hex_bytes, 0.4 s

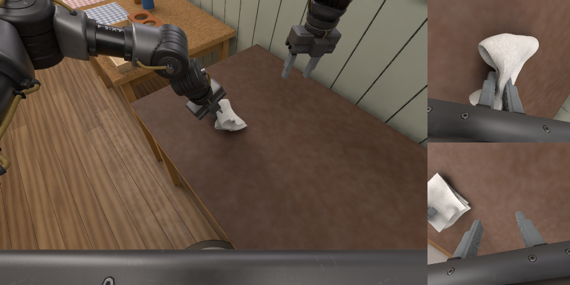R 236 360 481, -7 100 -1, 99 7 13, 55. L 10 495 452, 35 90 27, 71 -44 55, 12. Base. Head 0 56. Camera 562, 0 83 56, 100 0 0

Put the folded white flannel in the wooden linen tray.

8008008008008008008008109AD53F84E7E084AEEF800800800800800
